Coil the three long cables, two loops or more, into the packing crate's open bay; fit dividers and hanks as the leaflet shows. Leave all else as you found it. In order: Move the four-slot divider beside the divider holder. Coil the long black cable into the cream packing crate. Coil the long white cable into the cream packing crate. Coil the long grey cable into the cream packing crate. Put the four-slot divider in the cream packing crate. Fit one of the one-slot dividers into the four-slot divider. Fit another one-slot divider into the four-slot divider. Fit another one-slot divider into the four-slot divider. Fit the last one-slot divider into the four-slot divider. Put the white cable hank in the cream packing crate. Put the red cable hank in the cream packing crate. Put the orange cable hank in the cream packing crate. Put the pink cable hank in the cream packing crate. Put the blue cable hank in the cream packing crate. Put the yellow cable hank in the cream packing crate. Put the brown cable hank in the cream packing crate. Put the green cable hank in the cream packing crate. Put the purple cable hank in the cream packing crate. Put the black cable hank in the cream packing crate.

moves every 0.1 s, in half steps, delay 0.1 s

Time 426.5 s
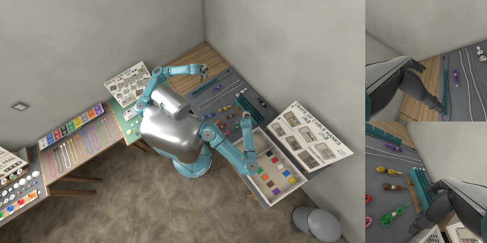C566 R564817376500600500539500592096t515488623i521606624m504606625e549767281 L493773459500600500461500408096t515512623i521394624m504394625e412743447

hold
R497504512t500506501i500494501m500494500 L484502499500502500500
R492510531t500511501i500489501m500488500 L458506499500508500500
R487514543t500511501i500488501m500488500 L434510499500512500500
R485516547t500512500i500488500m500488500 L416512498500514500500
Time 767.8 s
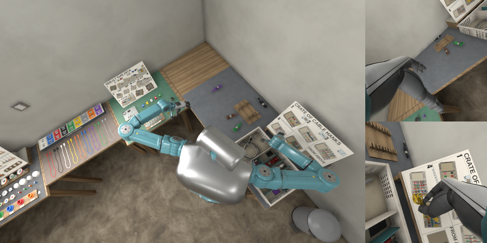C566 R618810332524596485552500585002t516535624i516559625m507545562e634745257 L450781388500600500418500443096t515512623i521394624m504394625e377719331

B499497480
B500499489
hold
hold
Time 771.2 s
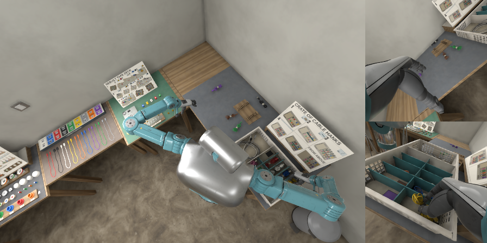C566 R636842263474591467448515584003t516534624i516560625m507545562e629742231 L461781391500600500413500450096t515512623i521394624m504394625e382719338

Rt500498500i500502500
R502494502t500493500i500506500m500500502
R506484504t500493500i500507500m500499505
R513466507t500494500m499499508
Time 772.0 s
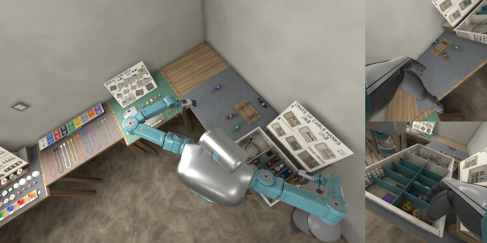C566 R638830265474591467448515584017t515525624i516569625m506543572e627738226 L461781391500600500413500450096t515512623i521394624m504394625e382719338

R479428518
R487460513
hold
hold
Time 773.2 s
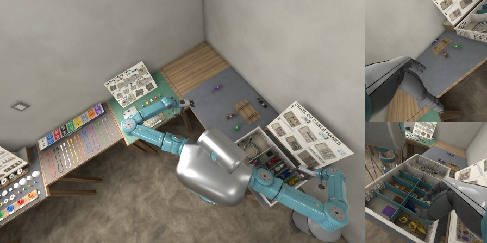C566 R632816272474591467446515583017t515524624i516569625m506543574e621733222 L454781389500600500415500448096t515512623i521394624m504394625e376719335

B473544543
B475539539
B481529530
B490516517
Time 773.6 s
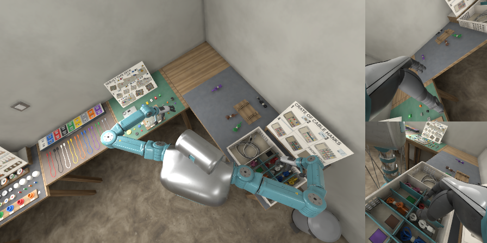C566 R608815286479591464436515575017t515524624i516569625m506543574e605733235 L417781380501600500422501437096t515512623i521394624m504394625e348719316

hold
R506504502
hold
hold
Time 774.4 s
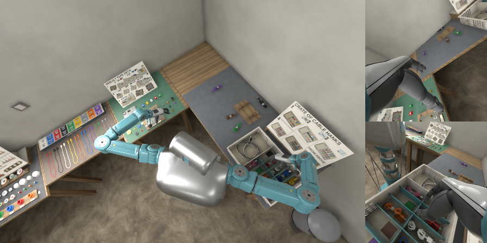C566 R604815288480591463434515573017t515524624i516569625m506543574e601733238 L410781377500600500424500435096t515512623i521394624m504394625e342719311

hold
hold
R490502523502502498500
R475506548504504496500
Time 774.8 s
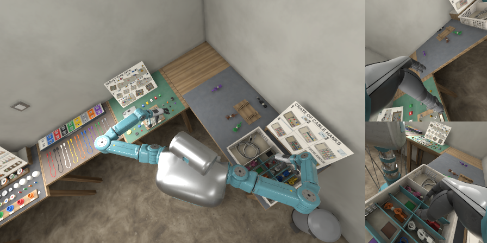C566 R604815288480591463434515573017t515524624i516569625m506543574e601733238 L410781377500600500424500435096t515512623i521394624m504394625e342719311

R461508575506506496500
R453510592508508493500
R447512602510510493500
R444512606512512493500
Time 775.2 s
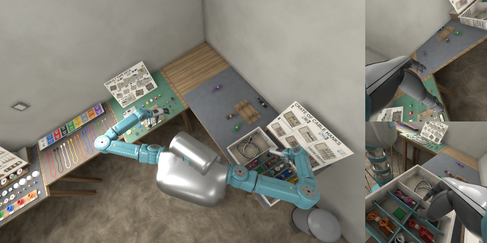C566 R596817303482593467437515576017t515524624i516569625m506543574e603735243 L410781377500600500424500435096t515512623i521394624m504394625e342719311

R444512608512510493500
R444512608509510491500
R446512606509510491500
R446510606512510493500
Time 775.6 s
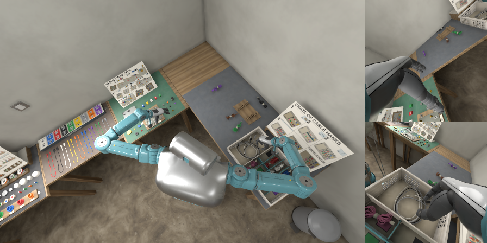C566 R584820326485595475444513582017t515524624i516569625m506543574e606741256 L410781377500600500424500435096t515512623i521394624m504394625e342719311

R446510606512510493500
R446512606509510491500e494520585
R445512604509510491500e488516589
R447512604510510493500e483516590
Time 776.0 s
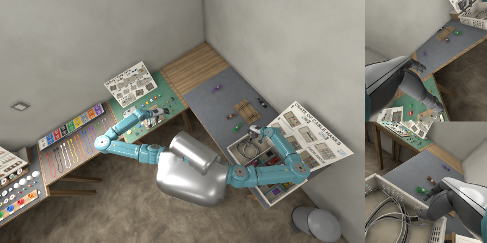C566 R574822346488597481450510586017t515524624i516569625m506543574e605746273 L410781377500600500424500435096t515512623i521394624m504394625e342719311

R447512602510510493500
R449512602509510491500
R449512602509510491500
R449514602509510491500
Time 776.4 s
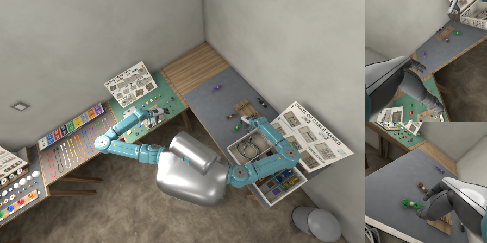C566 R562824368491599488456507590017t515524624i516569625m506543574e600750292 L410781377500600500424500435096t515512623i521394624m504394625e342719311

R449512602512510493500
R449514600510510493500
R453518596509510491500e432516579
R458526585507508491500e429516569
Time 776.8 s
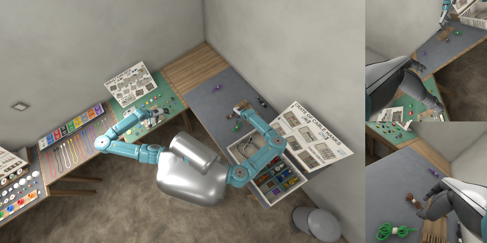C566 R550827393496600496464502593017t515524624i516569625m506543574e589754310 L410781377500600500424500435096t515512623i521394624m504394625e342719311

R472540558506506494500
R488552527
R500536506
R504514500502500500500
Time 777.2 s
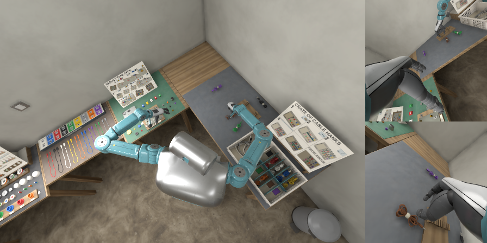C566 R543834406500600499468501595017t515524624i516569625m506543574e576759321 L410781377500600500424500435096t515512623i521394624m504394625e342719311

hold
hold
hold
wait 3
R502500500
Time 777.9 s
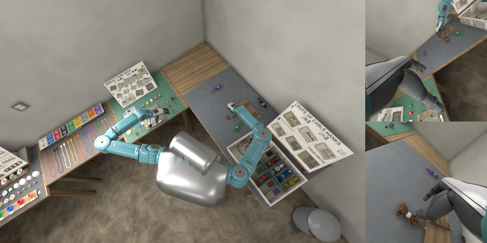C566 R543836406500600500468500595017t515524624i516569625m506543574e576760321 L410781377500600500424500435096t515512623i521394624m504394625e342719311

hold
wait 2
R501524492500502500500
R505550484500504500500
R505564482500506500500
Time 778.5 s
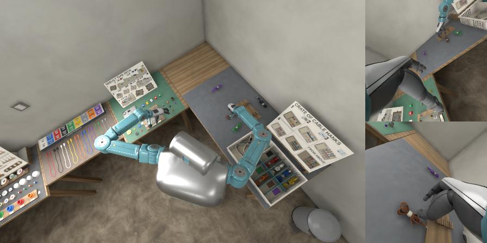C566 R544840405500600500469500595017t515524624i516569625m506543574e575761321 L410781377500600500424500435096t515512623i521394624m504394625e342719311

R503562488
R501554492500502500500
R502542498
R500524500
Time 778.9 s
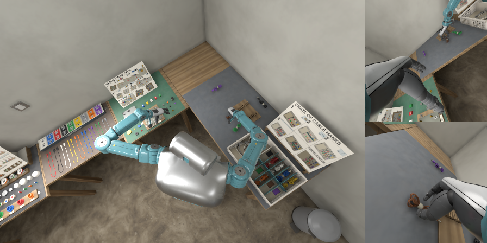C566 R544852402500600500471500596017t515524624i516569625m506543574e572768319 L410781377500600500424500435096t515512623i521394624m504394625e342719311

hold
hold
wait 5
Rt500505500i500495500
hold
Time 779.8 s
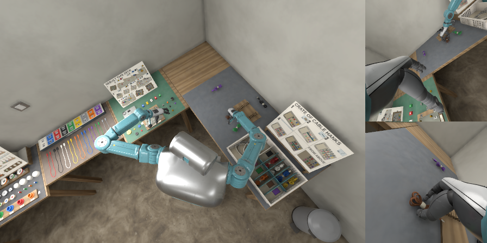C566 R544854402500600500471500596017t515525624i516569625m506543574e571770320 L410781377500600500424500435096t515512623i521394624m504394625e342719311

Ri500495500
Rt500504500i500495500
Rt500504500i500495500
Ri500495500
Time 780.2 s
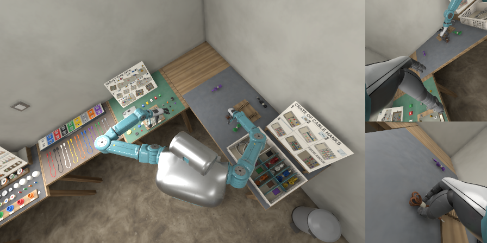C566 R544854402500600500471500596008t515530624i516563626m506543574e571770320 L410781377500600500424500435096t515512623i521394624m504394625e342719311

Rt499504500i500495500
Rt499504500i500495500
Rt500501499i500498499
Rt501505499i501494498m500500499
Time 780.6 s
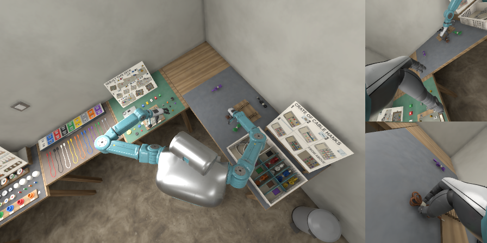C566 R544854402500600500471500596003t515533625i516559626m506543574e571770320 L410781377500600500424500435096t515512623i521394624m504394625e342719311

Rt501507498i501492497m500500497
Ri501493498
Rt501508498i501492498m500500497
Rt501507498i501494498m500500497
Rt501505499i501496499m500500497
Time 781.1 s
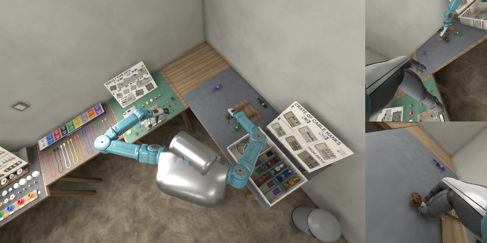C566 R544854402500600500471500596003t515533624i516558625m506543571e571770320 L410781377500600500424500435096t515512623i521394624m504394625e342719311

Rm500500497
hold
R500484502
R500456502e524470500
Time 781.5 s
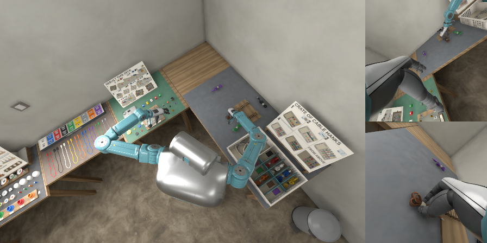C566 R545854402500600500471500596003t515533625i516558626m506544567e571770320 L410781377500600500424500435096t515512623i521394624m504394625e342719311

R500426500e538452497
R500406498t500506498i500494498e544444493
R498394494t501507498i501493498m500501499
R495390486t501508498i501492498m500501498
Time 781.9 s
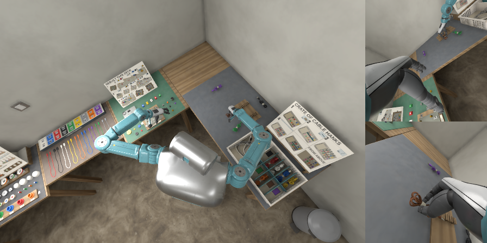C566 R544840402500600500471500596003t515533624i516558626m506544567e577761319 L410781377500600500424500435096t515512623i521394624m504394625e342719311

R493396482t501509498i501491497m500501497
R490410479t501510497i501490496
R493438482t501511497i502489496m500500498
R495472490
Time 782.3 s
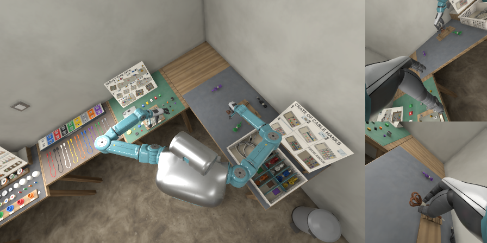C566 R543820400500600501471499596003t515533624i516557626m506545565e586751315 L410781377500600500424500435096t515512623i521394624m504394625e342719311

Rt501509497i501492497m500500499
Rt501506498i501495498
Rt501505499i501496499m500500501
Rm500499502 B499498495
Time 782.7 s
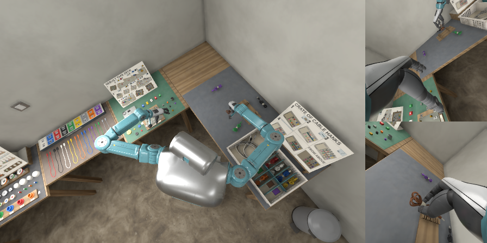C566 R543815398500600500471500596003t515534624i516557625m506545563e587750314 L410781377500600500424500435096t515512623i521394624m504394625e342719311

Rm500499503 B495494481
Ri500494498 B490488463
B486483450
B485482446
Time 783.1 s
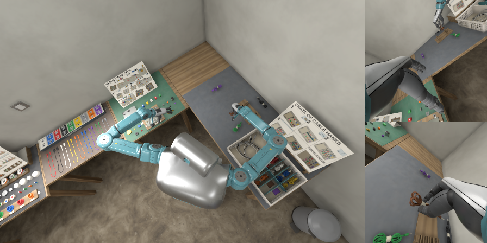C566 R548815393500600500475500597003t516534625i516559626m507544566e591750305 L415781378500600500421500438096t515512623i521394624m504394625e347719316

B487484452
B491489466
B496496485
hold
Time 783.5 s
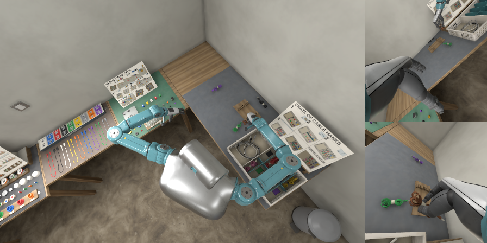C566 R573815370500600500491500600003t516533625i516558626m507544566e600750280 L439781376500600500413500452096t515512623i521394624m504394625e359719325

hold
hold
hold
hold
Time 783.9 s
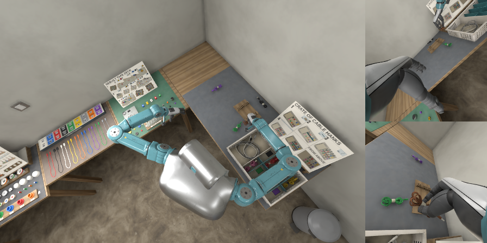C566 R573815370500600500491500600003t516533625i516558626m507544566e600750279 L439781376500600500412500452096t515512623i521394624m504394625e359719326

hold
hold
hold
R506500473498496504500
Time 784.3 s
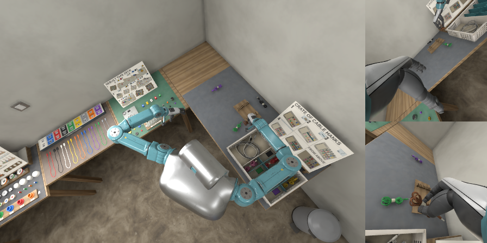C566 R573815370500600500491500600003t516533625i516558626m507544566e600750279 L439781376500600500412500452096t515512623i521394624m504394625e359719326

R512502443497494510500
R521504410495490516500
R526504390493488521500
R529506378494486523500t501507498i501494498
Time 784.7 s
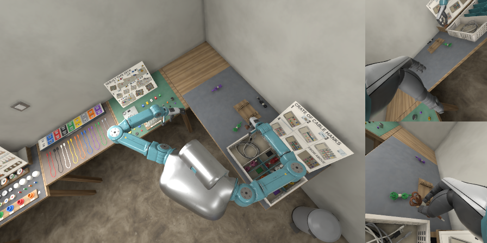C566 R575815359493600498487501599003t516533625i516558626m507544566e604749269 L439781376500600500412500452096t515512623i521394624m504394625e359719325

R529506374492484523500t501508498i501492498m500501499
R529506374492484523500t501509497m500501498
R529506374492484525500t501510497i502490497
R529508374492484525500i502489496m500500498
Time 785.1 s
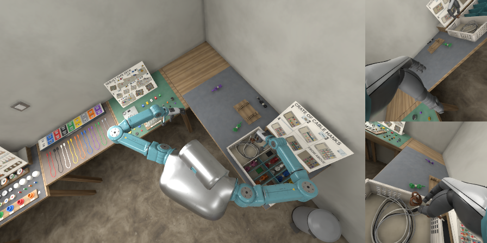C566 R581816333479597492476503597003t516534624i516558626m507545565e610748246 L439781376500600500412500452096t515512623i521394624m504394625e359719325

R529506376492486523500t501510497
R529506376492486523500
R529508376492484523500m500500499
R529508378492484523500
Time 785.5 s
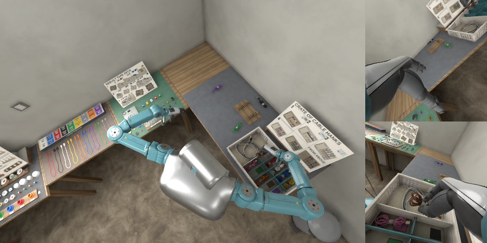C566 R586817309466593485467504594002t516534624i516558626m507545564e608745227 L439781376500600500412500452096t515512623i521394624m504394625e359719325

R529508378492486523500
R527508378492486523500
R527508378491486521500
R525514382491486521500
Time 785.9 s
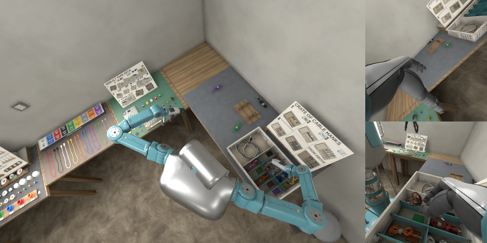C566 R592818280452584475456502590002t516534624i516558626m507545563e606741216 L439781376500600500412500452096t515512623i521394624m504394625e359719325

R524524392491486521500
R517550425495490512500
R509576459
R503586484498498502500e509546543
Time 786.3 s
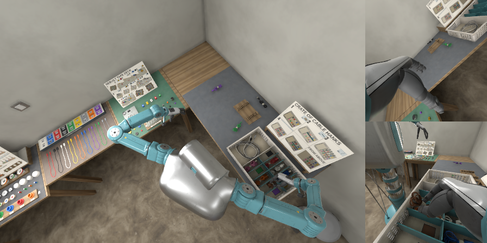C566 R597824258445577467448499586002t516534624i516557626m507545563e605742215 L439781376500600500412500452096t515512623i521394624m504394625e359719325

R500580496
R500562502
R500546500
R502524500
